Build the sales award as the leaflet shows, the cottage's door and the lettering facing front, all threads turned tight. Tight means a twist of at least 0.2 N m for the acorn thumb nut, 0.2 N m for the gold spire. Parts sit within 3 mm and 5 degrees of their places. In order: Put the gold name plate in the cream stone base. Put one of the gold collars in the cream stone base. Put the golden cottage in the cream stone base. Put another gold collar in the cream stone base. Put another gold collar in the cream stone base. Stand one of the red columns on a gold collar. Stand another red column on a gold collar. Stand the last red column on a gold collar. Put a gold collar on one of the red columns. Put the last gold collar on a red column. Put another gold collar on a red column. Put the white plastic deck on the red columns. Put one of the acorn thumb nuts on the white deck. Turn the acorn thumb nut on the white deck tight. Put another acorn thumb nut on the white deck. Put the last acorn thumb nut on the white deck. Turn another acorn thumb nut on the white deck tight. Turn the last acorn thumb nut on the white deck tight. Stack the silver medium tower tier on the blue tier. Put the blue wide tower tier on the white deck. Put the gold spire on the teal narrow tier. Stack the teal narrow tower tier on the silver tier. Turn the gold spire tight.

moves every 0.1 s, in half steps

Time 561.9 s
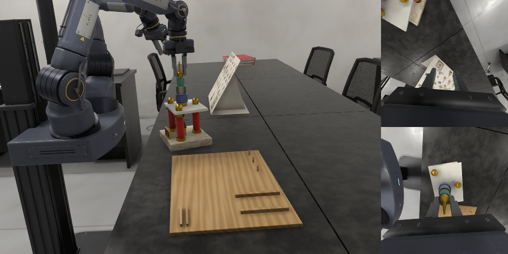C518 R482551576500600500599500515025e426466528 L465536634530590533426500567042e381476655

R500498497498612499510
R500498497500574500508
R500498497500532500500
hold
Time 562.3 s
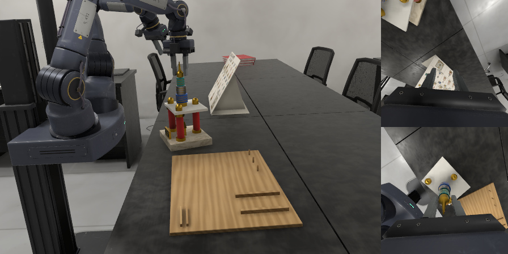C518 R482551576500600500592500461035e423466532 L465536634530590533426500567042e381476655

hold
hold
hold
hold
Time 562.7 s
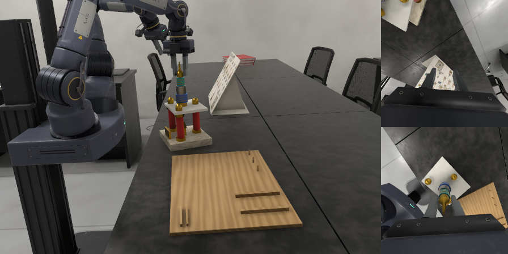C518 R482551576500600500592500461033e423467532 L465536634530590533426500567042e381476655

R497498498500456500500
R497498498500414500500
R498498496500390500500
R498500496500390500500
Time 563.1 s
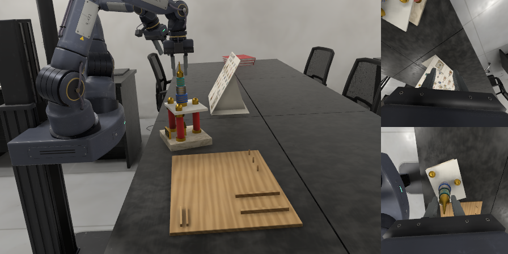C518 R482551576500600499598500518033e425466529 L465536634530590533426500567042e381476655

R500500497500388500500
R498498499502390501500
R497498498502390501500
R498498496500390500500
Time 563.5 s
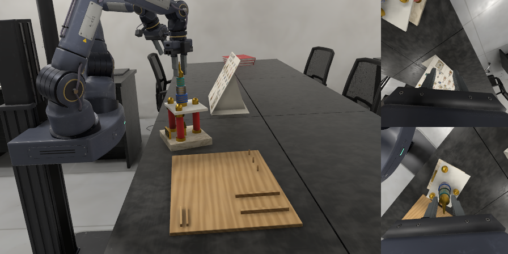C518 R482551576499600500565500576033e430467524 L465536634530590533426500567042e381476655

R498500496500390500500
R498498499500390500500
R497498498502390501500
R497498498502390501500
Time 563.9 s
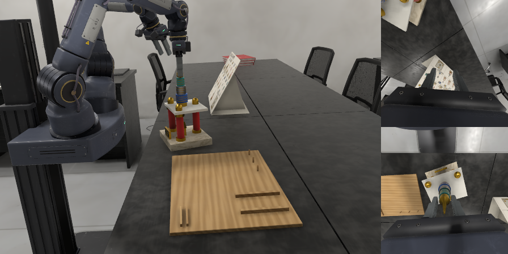C518 R482551576500600500492500600033e435468519 L465536634530590533426500567042e381476655

R498498496500392500500
R498498499501390498500
R498498499500388500500
R498500499500388500500
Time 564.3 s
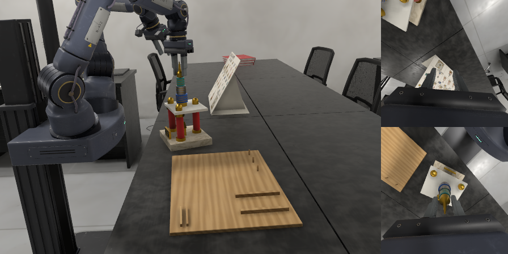C518 R482551576500600500418500558033e439469515 L465536634530590533426500567042e381476655

R498500499500390500500
R497500498500390500500
R497498498500392500500
R497498498500388500500
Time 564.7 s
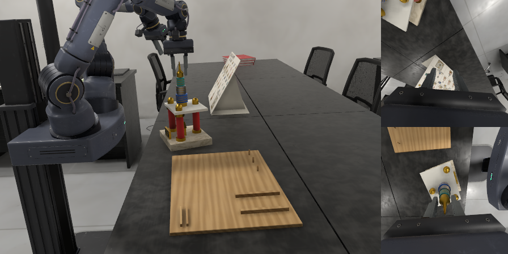C518 R482551576500600500401500484033e443472511 L465536634530590533426500567042e381476655

R498498499500390500500
R497500498500388500500
R498500499502390501500
R498498496502390501500
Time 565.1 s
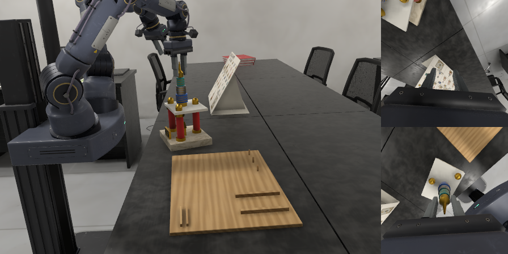C518 R482551576500600500441500419033e448475508 L465536634530590533426500567042e381476655

R500498497500390500500
R498498499500390500500
R498500499500390500500
R497500498500390500500
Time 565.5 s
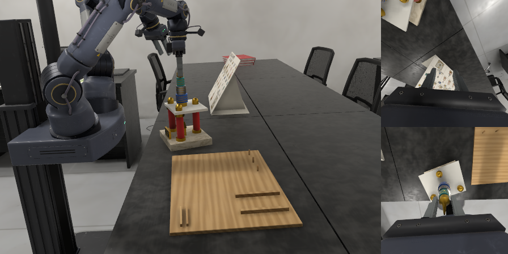C518 R482551576500600500516500401033e452478505 L465536634530590533426500567042e381476655

R497500498500390500500
R497498498500398500488
R498498499502432501500
R498498499502476501500
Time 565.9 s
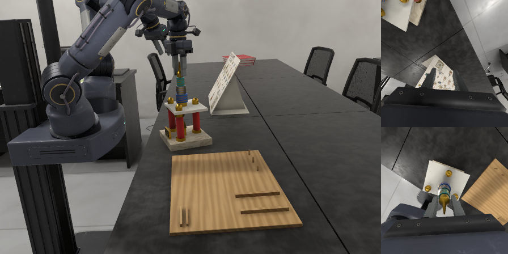C518 R482551576499600500568500426029e456482503 L465536634530590533426500567042e381476655

R498498499500540500500
R500500497498590499500
R500500497500616497500e480482510
R500500497500620497494
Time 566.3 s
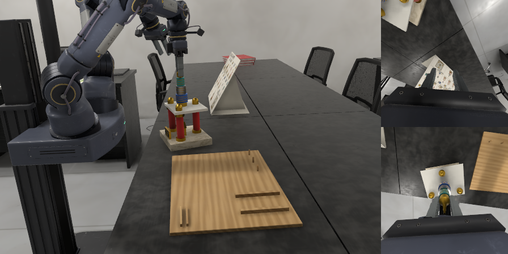C518 R482551576500600500513500401025e454479504 L465536634530590533426500567042e381476655

R498500496500618500500
R498500496500616500500
R500500497500618500500
R500500497498616499500
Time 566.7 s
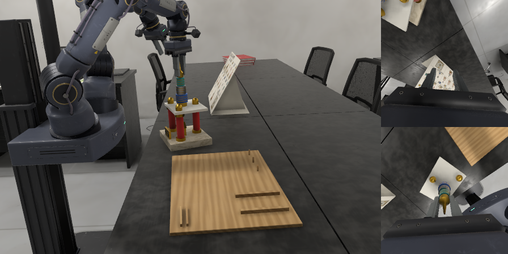C518 R482551576500600500436500423025e449476507 L465536634530590533426500567042e381476655

R500500497498620499500
R500500497498618499500
R500500497500618500500
R500498497500618500500
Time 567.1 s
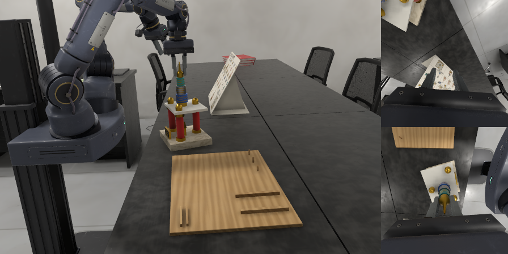C518 R482551576500600500401500485025e444472511 L465536634530590533426500567042e381476655

R500498497500620500500
R500498497498616499500
R500498497498618499500
R500498497500620500500
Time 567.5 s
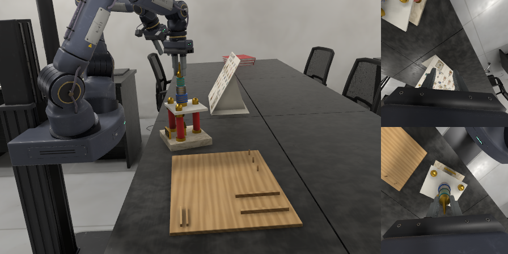C518 R482551576500600500430500572025e439470515 L465536634530590533426500567042e381476655

R500498497500620500500
R500498497500618500500
R500498497498618499500
R500498497498620499500
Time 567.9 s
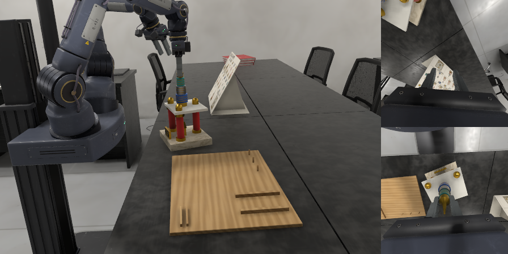C518 R482551576499600500506500600025e434468519 L465536634530590533426500567042e381476655

R500498497498618499500
R500498497498620499500
R500498497498618499500
R500498497498618499500
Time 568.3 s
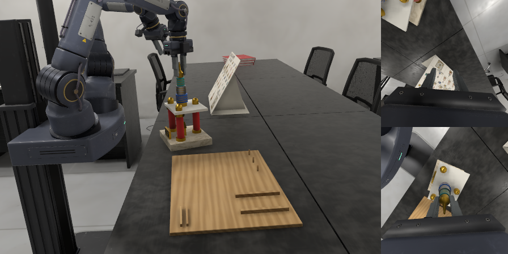C518 R482551576499600500571500570025e430467524 L465536634530590533426500567042e381476655

R500498497498620499500
R500498497498618499500
R500498497498616499500
R500498497500610500510
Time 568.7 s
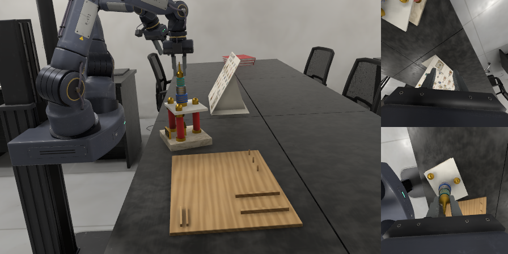C518 R482551576499600500599501484025e425466530 L465536634530590533426500567042e381476655

R500498497500574500508
R500498497498532499500
hold
R496500499500500500500
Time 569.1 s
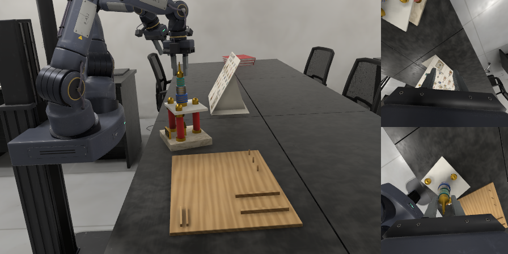C518 R482551576500600500592500461033e423467532 L465536634530590533426500567042e381476655

hold
hold
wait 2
R497498498500456500500
R498498496500414500500
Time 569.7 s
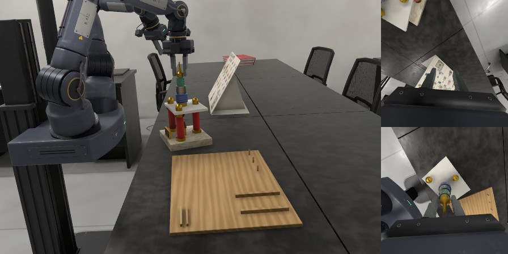C518 R482551576500600500598500480033e423467532 L465536634530590533426500567042e381476655

R500498497501392498500
R500500497500390500500
R498498499500390500500
R497498498500390500500
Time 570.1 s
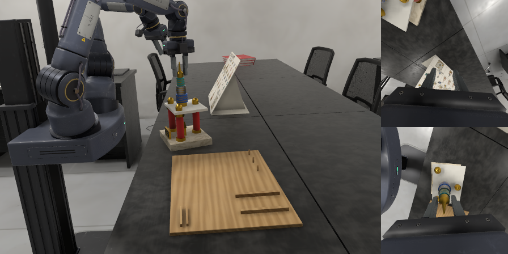C518 R482551576500600500584500555033e428467526 L465536634530590533426500567042e381476655

R497498498502390501500
R498500496502390501500
R500498497500390500500
R497498498500388500500
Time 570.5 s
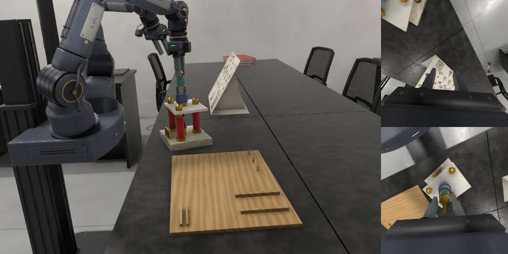C518 R482551576500600500530500595033e432467521 L465536634530590533426500567042e381476655

R498498499500392500500
R498498496500390500500
R497498498500390500500
R497498498500390500500
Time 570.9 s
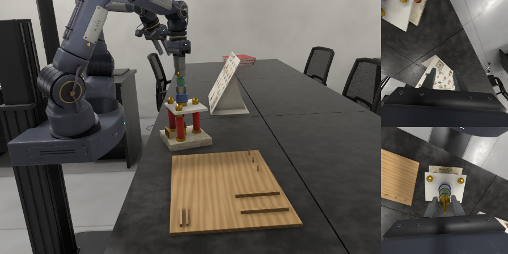C518 R482551576500600500446500584033e437469517 L465536634530590533426500567042e381476655

R498500499500392500500
R498500499500390500500
R498500499502390501500
R497498498502388501500
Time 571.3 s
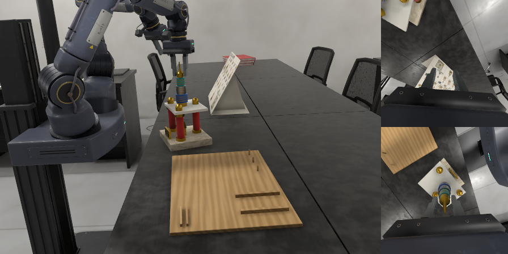C518 R482551576500600500403500523033e441471513 L465536634530590533426500567042e381476655

R498498496500388500500
R497500498500390500500
R498500499500390500500
R498498499500390500500
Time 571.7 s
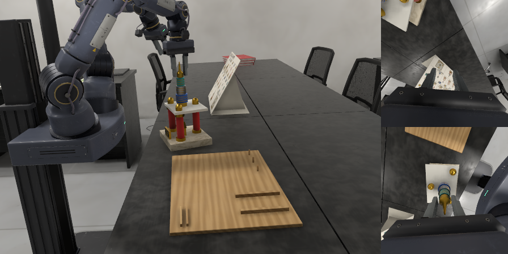C518 R482551576500600500415499447033e446473510 L465536634530590533426500567042e381476655

R498498499500388500500
R497498498500392500500
R497500498500390500500
R498500499502388501500
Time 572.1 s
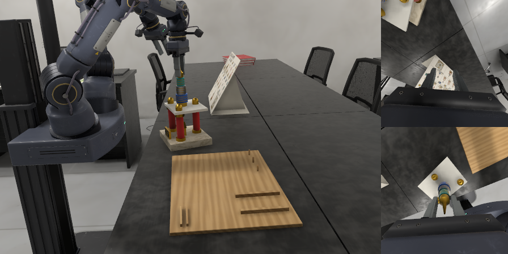C518 R482551576500600499477499403033e450477507 L465536634530590533426500567042e381476655

R500500497502388501500
R500498497500392500500
R497498498501390498500
R497498498500396500487
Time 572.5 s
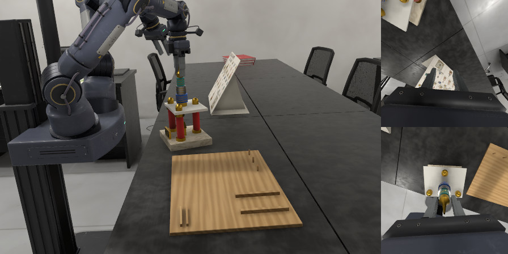C518 R482551576500600500552500414033e455481504 L465536634530590533426500567042e381476655

R497500498500432500500
R498498499500478500500
R498498499500540500500
R500498497500590500500e488486506
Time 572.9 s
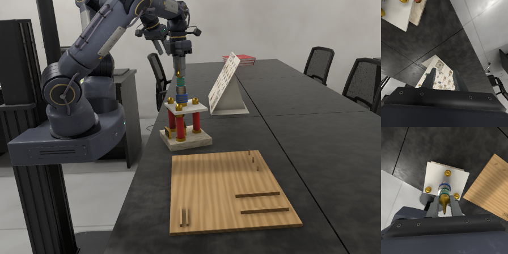C518 R482551576500600500560500420025e456482503 L465536634530590533426500567042e381476655

R500498497501614498500
R500498497500618500494
R500498497500618500500
R500498497498620499500
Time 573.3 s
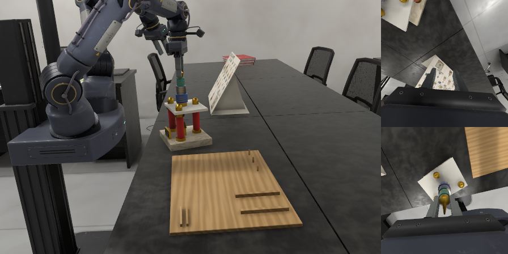C518 R482551576499600500473500404025e452478506 L465536634530590533426500567042e381475655

R500498497498618499500
R500498497498620499500
R500498497498618499500
R500498497498618499500
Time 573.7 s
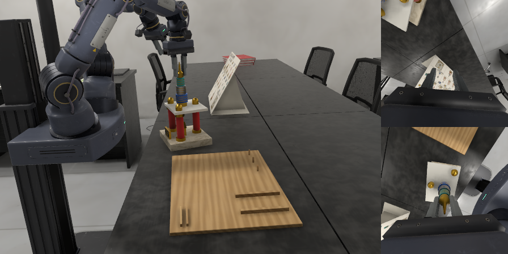C518 R482552576500600500415500447025e446474509 L465536634530590533426500567042e381475655

R500498497500618500500
R500498497500618500500
R500498497500618500500
R500498497498618499500
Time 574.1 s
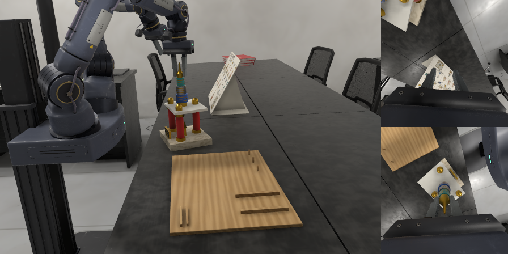C518 R482552576500600500404500528025e442471513 L465536634530590533426500567042e381475655

R500498497498618499500
R500498497498618499500
R500498497500620500500
R500498497498618499500
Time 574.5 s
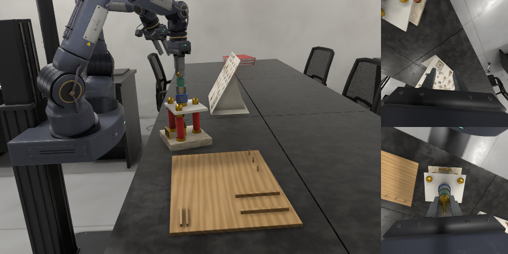C518 R482552576499600500465500594025e437468517 L465536634530590533426500567042e381475655

R500498497498618499500
R500498497498618499500
R500498497500618497500
R500498497498618499500
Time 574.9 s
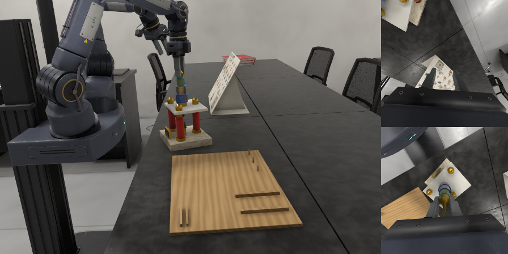C518 R482552576500600500547500589025e432467522 L465536634530590533426500567042e381475655

R500498497500618500500
R500498497500616500500
R500498497498620499500
R500498497498620499500
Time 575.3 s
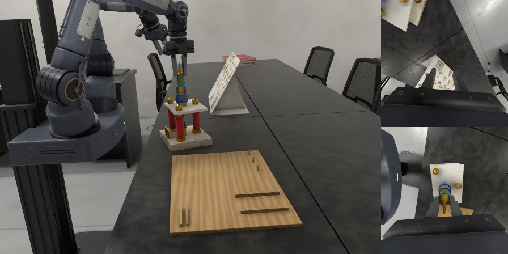C518 R482552576499600500597501525025e427466527 L465536634530590533426500567042e381475655

R500498497498618499500
R500498497500612500510
R500498497500572500508
R500498497500530497500
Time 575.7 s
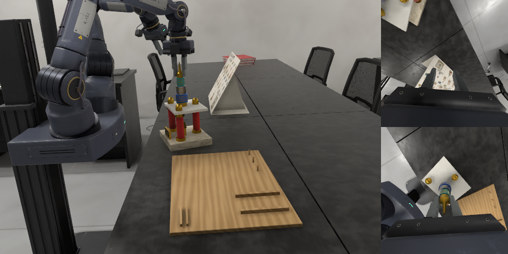C518 R482552576499600500593501462026e423466532 L465536634530590533426500567042e381475655

hold
R497498498500500500500
hold
hold
hold
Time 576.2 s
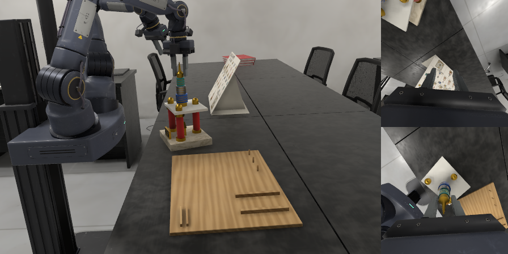C518 R482552576500600500592500461033e423466532 L465536634530590533426500567042e381475655

hold
R497500498500454500500
R498500499500406500500
R500498497500384500500
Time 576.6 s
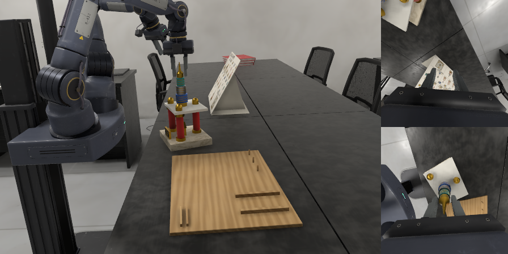C518 R482552576500600500600500502033e425466530 L465536634530590533426500567042e381475655

R498498499500380500500
R497498498500382500500
R497498498500382500500
R498498496502382501500
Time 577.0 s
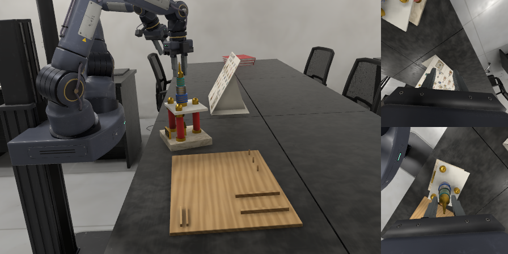C518 R482552576500600499573500568033e429466525 L465536634530590533426500567042e381475655

R497498498502384501500
R498498499500382500500
R498498499500380500500
R498500499500380500500
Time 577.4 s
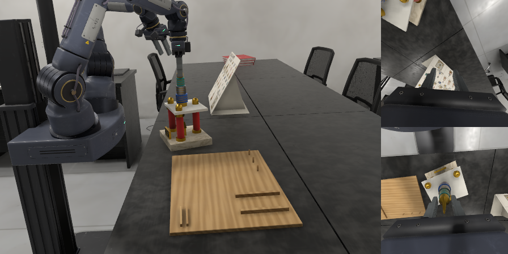C518 R482552576500600500488500599033e434468520 L465536634530590533426500567042e381475655

R498500496500384500500
R497498498500384500500
R497498498502384501500
R497498498502380501500
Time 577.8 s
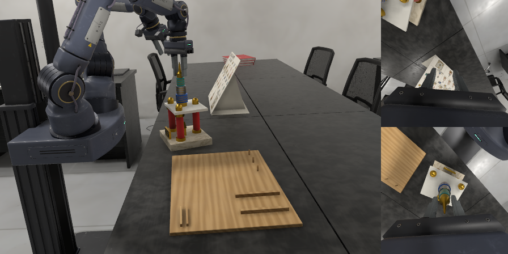C518 R482552576500600500419500559033e439469515 L465536634530590533426500567042e381476655

R498500496500380500500
R498500499500380500500
R498500499500382500500
R498498499500382500500
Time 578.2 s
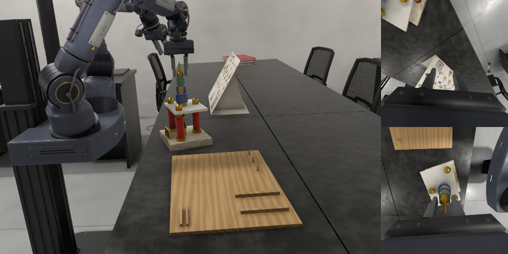C518 R482552576500600500402500478033e444472511 L465536634530590533426500567042e381476655

R497498498500380500500
R497498498500382500500
R500498497500384500500
R500500497500382500500
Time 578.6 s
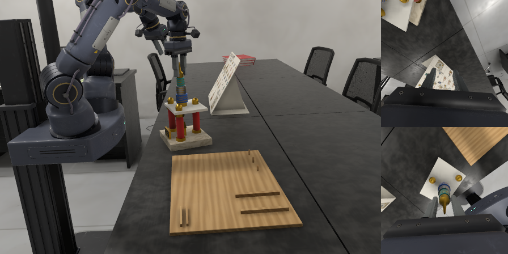C518 R482551576500600499450499413033e449475508 L465536634530590533426500567042e381476655

R498500499502384501500
R497500498502380501500
R497498498500390500500e525524483
R497498498500428500500
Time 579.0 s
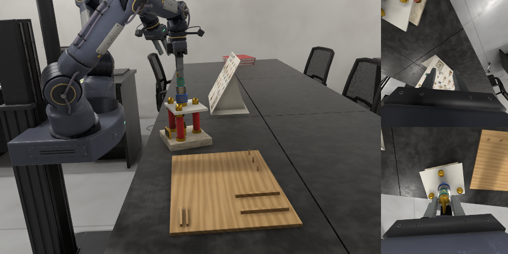C518 R482552576500600499527500404033e454479504 L465536634530590533426500567042e381476655

R498498499
hold
R498500499501500498467
hold
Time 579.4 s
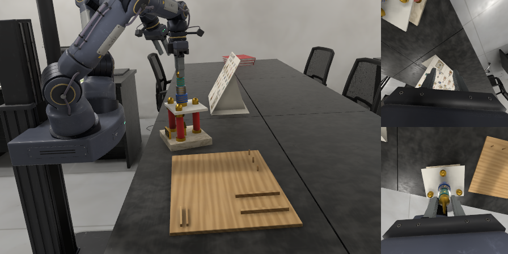C518 R482552576500600500532500405033e455480504 L465536634530590533426500567042e381476655

hold
hold
hold
hold
R498498496500508500500
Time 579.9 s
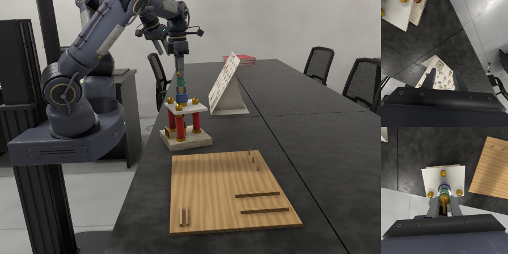C518 R482552576500600500532500405025e454480504 L465536634530590533426500567042e381476655

R498498496500546500500
R498500496500590500500
R498500496500614500500
R497502498500618500500
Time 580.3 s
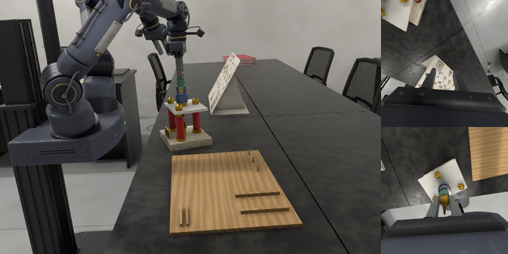C518 R482552576500600500481500402025e451478506 L465536634530590533426500567042e381476655

R497502498500618500500
R497504498500618500500
R498504499500620500500
R498504499500620500500
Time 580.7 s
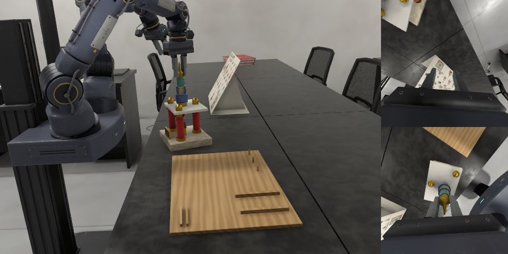C518 R482552576500600500415500448025e446474509 L465536634530590533426500567042e381476655

R498504499500620500500
R498504499500620500500
R498504499500620500500
R500504497500620500500
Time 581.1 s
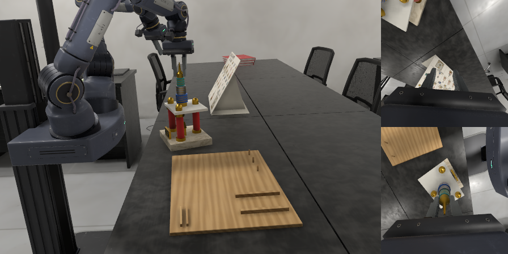C518 R482552576500600500404500528025e441471513 L465536634530590533426500567042e381476655

R500504497500620500500
R500504497500618500500
R500504497500618500500
R500502497500618500500
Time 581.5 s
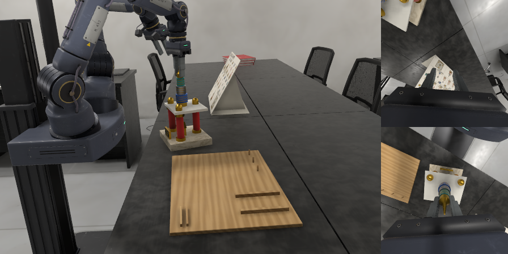C518 R482552576500600500456500590025e437469517 L465536634530590533426500567042e381476655

R500502497500622500500
R500502497500620500500
R500502497500620500500
R500502497500620500500
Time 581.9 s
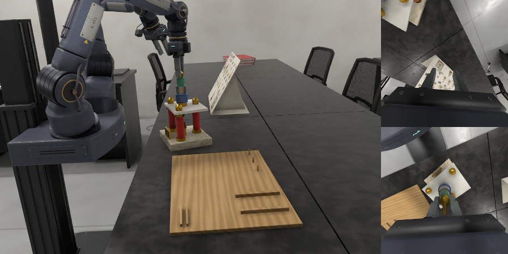C518 R482552576500600500537500593025e432467522 L465536634530590533426500567042e381476655

R500502497500620500500
R500502497500620500500
R498502499500620500500
R498502499500620500500
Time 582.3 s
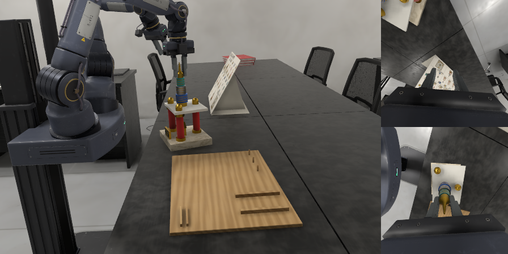C518 R482552576500600500594500535025e427466527 L465536634530590533426500567042e381476655

R498502499500622500500
R498500499499612502500
R498500499500574500500
hold
